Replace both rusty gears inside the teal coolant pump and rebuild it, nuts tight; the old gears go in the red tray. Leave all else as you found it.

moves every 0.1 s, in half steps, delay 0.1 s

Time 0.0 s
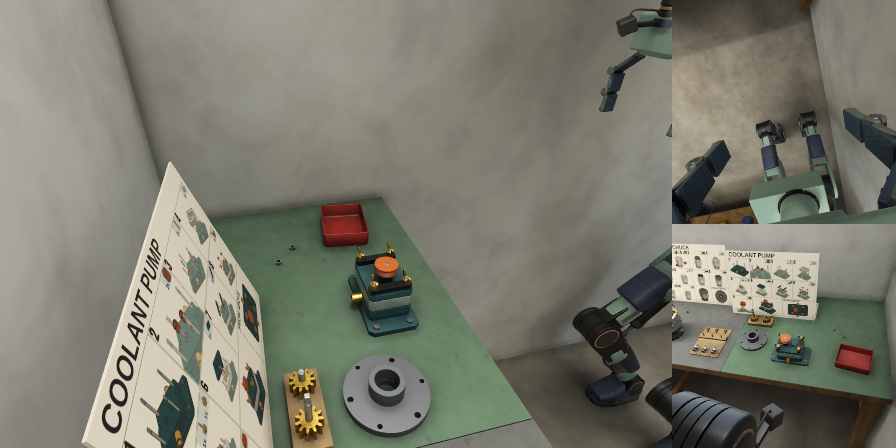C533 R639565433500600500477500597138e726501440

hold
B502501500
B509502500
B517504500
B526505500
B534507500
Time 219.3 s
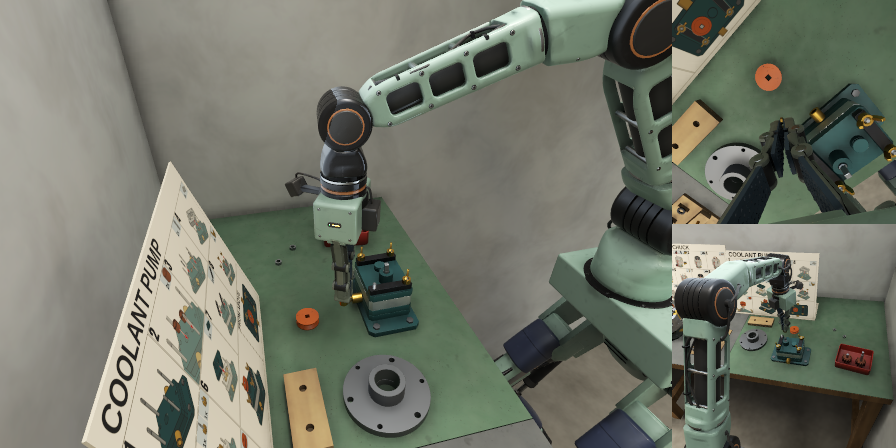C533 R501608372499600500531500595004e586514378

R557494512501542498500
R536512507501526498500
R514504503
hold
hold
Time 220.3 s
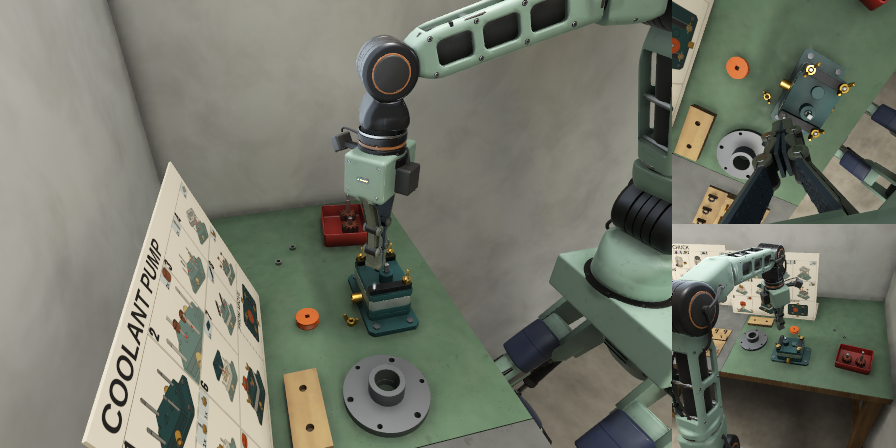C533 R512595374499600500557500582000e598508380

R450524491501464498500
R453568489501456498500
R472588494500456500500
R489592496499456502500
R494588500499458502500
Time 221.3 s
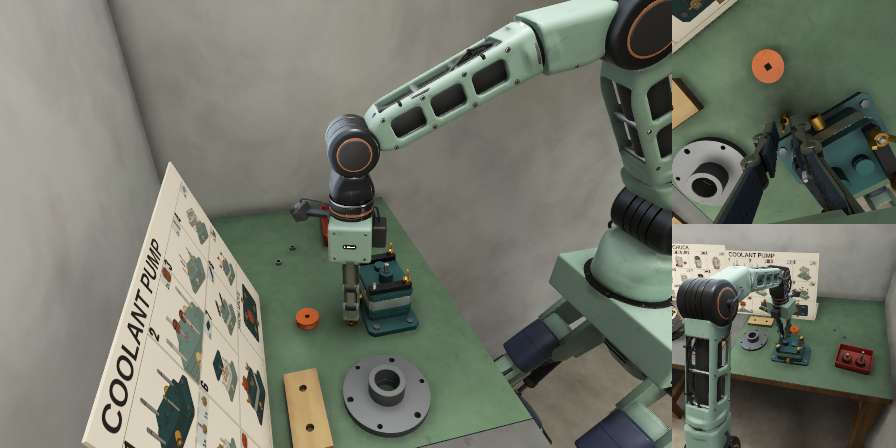C533 R503620372501600500509500600018e583516378

hold
R500500500
R500502500
R500510500
R497518501
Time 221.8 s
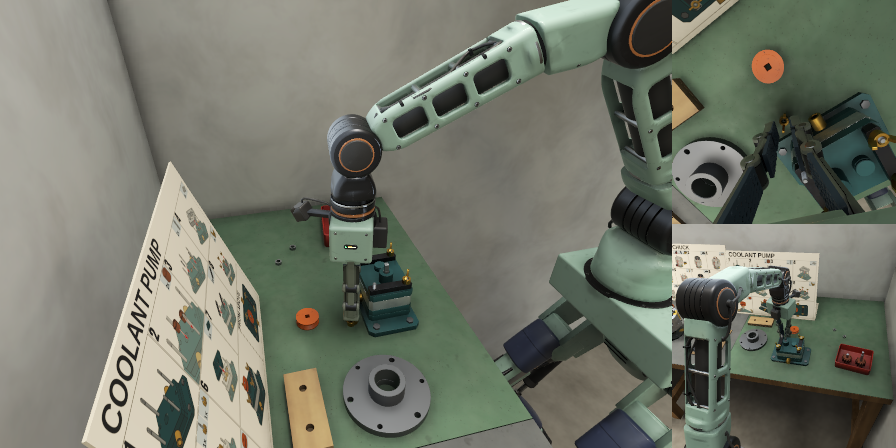C533 R503620372500600500509500600018e584516378

R497522501
R500520500
hold
R500502500
hold
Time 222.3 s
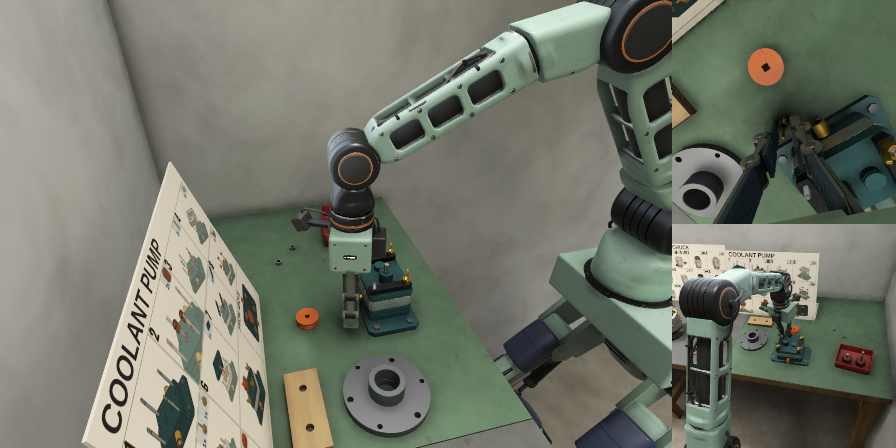C533 R503624372500600500509500600018e582517378

R500500500500500500482
hold
hold
hold
hold
hold
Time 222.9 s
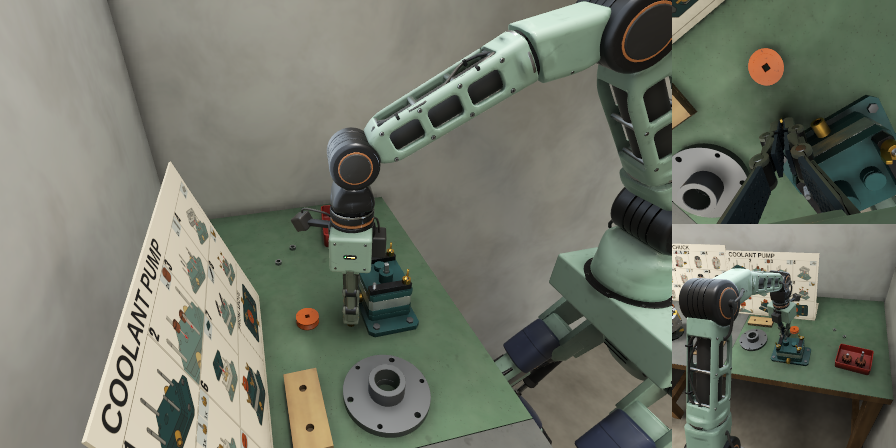C533 R503624372500600500509500600003e582517378

hold
hold
R500488500
R500470500500504500500
R500442500500514500500
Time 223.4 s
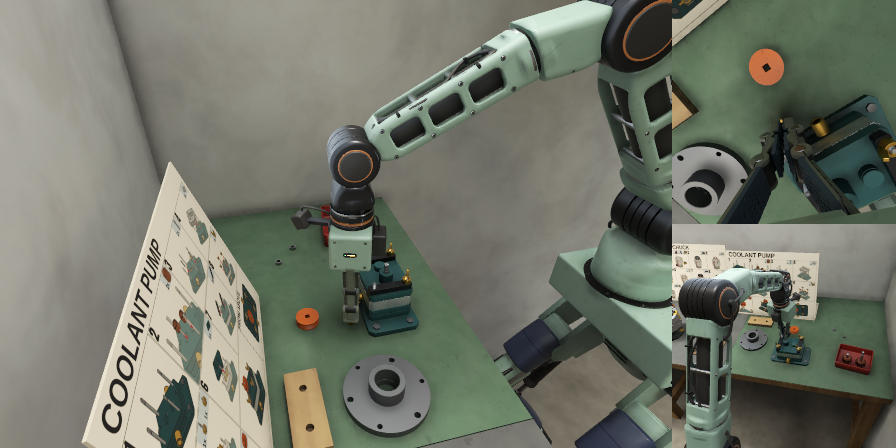C533 R502622372500600500510500600002e582517378

R502418501500526500500
R508398501500532500500
R518398502501534498500
R536424507501534498500
R552458510501532498500
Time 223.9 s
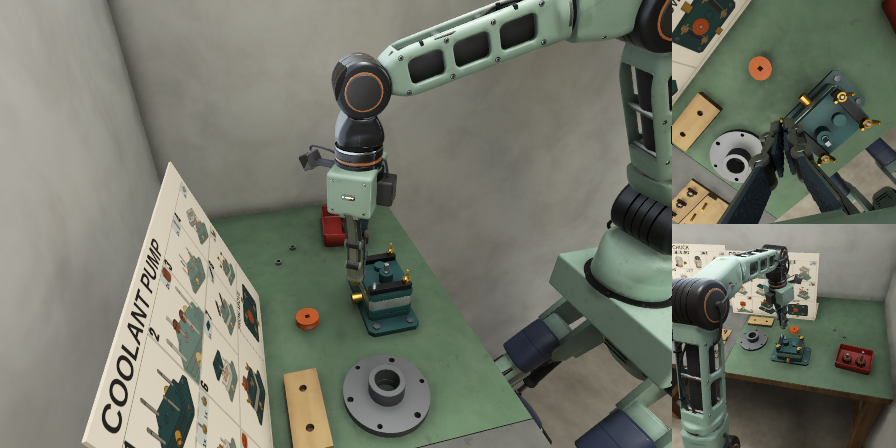C533 R505599372499600500535500594002e590512379

R542504509500532500500
R518540504500530500500
R502538501499520497500
hold
hold
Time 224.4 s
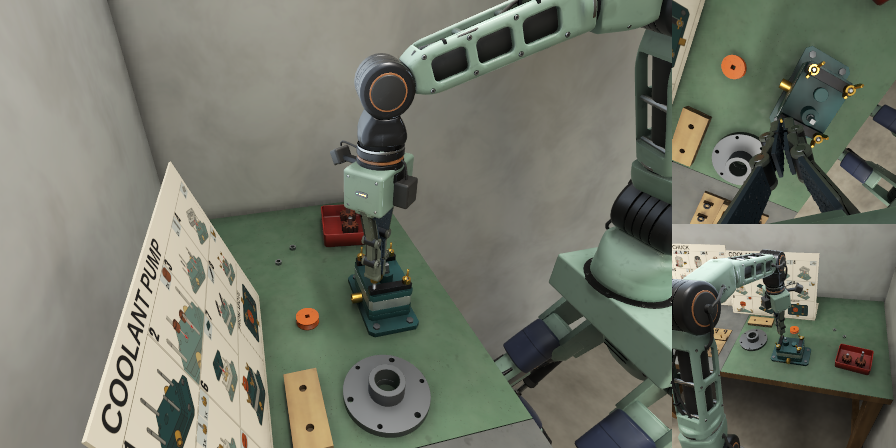C533 R512602374500600500557500582002e597508380

hold
R500504500500494500500
R502508501502486501500
R502508501502474501500
R500506500500464500500
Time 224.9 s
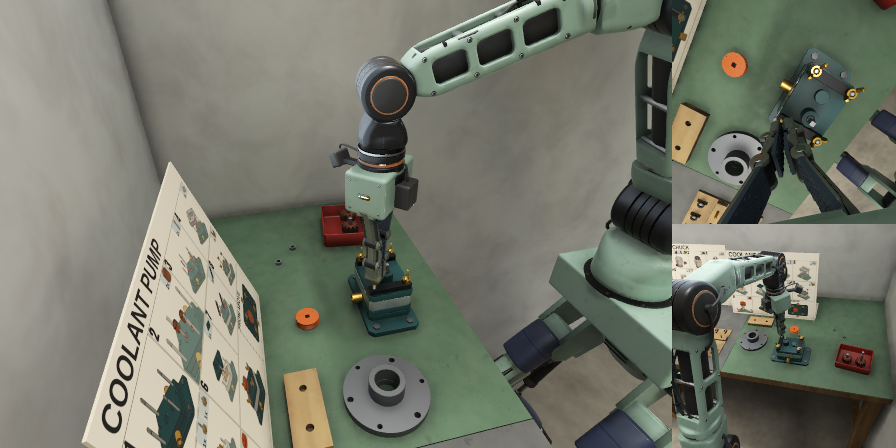C533 R512603374500600500550500586002e597508380

R499504502500462500500
R499506502500466500500
R500508500500478500500
R500510500
R500506500
